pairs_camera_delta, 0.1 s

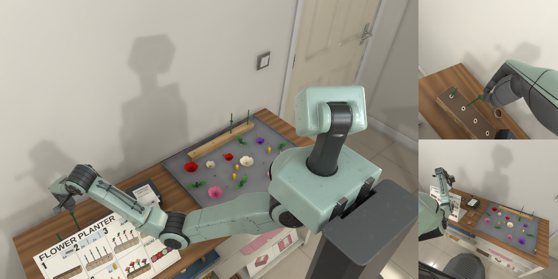R -501 238 1203, -4 71 70, -81 -43 39, 0, tips 19 45 149, 22 65 151, 8 53 83, -13 49 74. Base. Camera 1215, -1 -74 -67

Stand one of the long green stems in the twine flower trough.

position x=+1 y=+3 z=+0 rotation rx=+0.0 ry=-0.1 rz=+0.0 thumb thumb_x=+1 thumb_y=+5 thumb_z=-1 index index_x=+1 index_y=-5 index_z=-2 middle middle_x=+0 middle_y=+0 middle_z=+0 ring ring_x=+0 ring_y=+0 ring_z=+0 | base forward=+0 left=+0 turn_left=+0.0
